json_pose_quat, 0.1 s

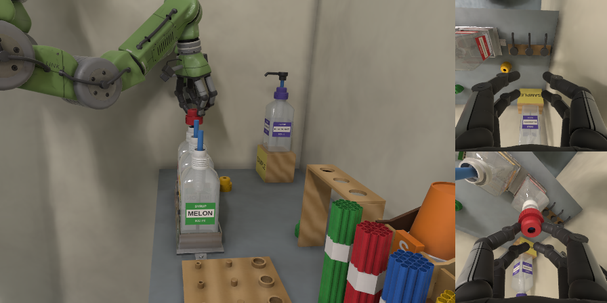R 519 70 1013, 22 14 -97, -45 89 2, 29, tips 19 -22 147, 18 23 147, -18 11 143, -18 -11 143. L 566 238 976, 20 -5 -98, 23 97 0, 36, tips 18 26 147, 18 -26 146, -18 -26 146, -18 26 146. Base. Camera 231 -826 1156, 38 89 -27, 92 -38 5
{"right": {"position": [0.519, 0.070, 1.013], "rotation": [0.123, -0.229, 0.965, 0.042], "gripper": 0.029, "thumb": [0.019, -0.022, 0.147], "index": [0.018, 0.023, 0.147], "middle": [-0.018, 0.011, 0.143], "ring": [-0.018, -0.011, 0.143]}, "left": {"position": [0.566, 0.238, 0.976], "rotation": [0.104, 0.113, 0.988, -0.012], "gripper": 0.036, "thumb": [0.018, 0.026, 0.147], "index": [0.018, -0.026, 0.146], "middle": [-0.018, -0.026, 0.146], "ring": [-0.018, 0.026, 0.146]}, "base": [0.000, 0.000, 0.000]}

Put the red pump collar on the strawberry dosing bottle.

{"right": {"position": [0.518, 0.070, 0.996], "rotation": [0.124, -0.229, 0.965, 0.042], "gripper": 0.014, "thumb": [0.019, -0.013, 0.144], "index": [0.018, 0.009, 0.143]}, "left": {"rotation": [0.104, 0.113, 0.988, -0.011], "thumb": [0.019, 0.027, 0.147], "index": [0.018, -0.027, 0.147], "middle": [-0.018, -0.027, 0.147], "ring": [-0.018, 0.027, 0.146]}}
